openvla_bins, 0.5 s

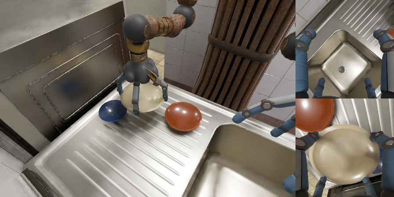R -23 -16 697, 4 69 72, -98 -12 17, 170, tips 0 -98 180, 94 -1 179, 0 92 180, -93 -1 179. L 297 116 358, -46 74 49, -71 -64 29, 195, tips 0 110 179, 110 0 179, 0 -110 179, -110 0 179. Camera 593, -4 -69 -73

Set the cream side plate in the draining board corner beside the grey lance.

124 101 198 128 128 128 202 128 127 127 128 128 128 128 128 128 128 128 128 128 128 128 128 128 128 255 128 128 128 128 128 128 128 128 128 128 128 128
